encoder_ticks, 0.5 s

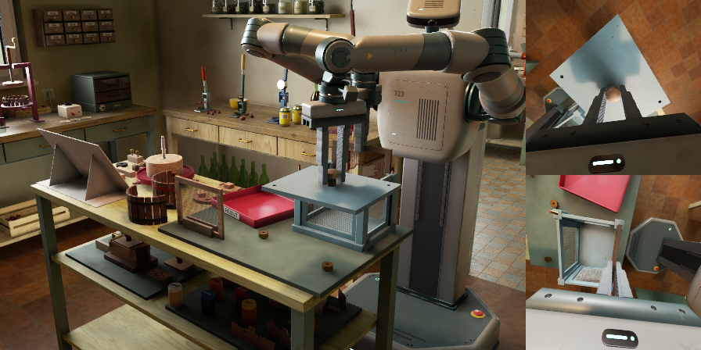R joints 117 20 -92 121 -65 83 8, 422 -21 237, 0 0 -100, -100 -1 0, 7. L joints 115 11 -113 57 119 -89 103, 742 93 255, 0 0 -100, 89 -46 0, 32. Torso joints 539. Base. Camera 1662 681 611, -72 -62 -31, -65 76 -1
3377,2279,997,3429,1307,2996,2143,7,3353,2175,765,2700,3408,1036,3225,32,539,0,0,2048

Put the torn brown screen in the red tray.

3460,2298,1066,3324,1434,3101,2068,0,3354,2174,765,2698,3408,1034,3224,15,539,0,0,2048
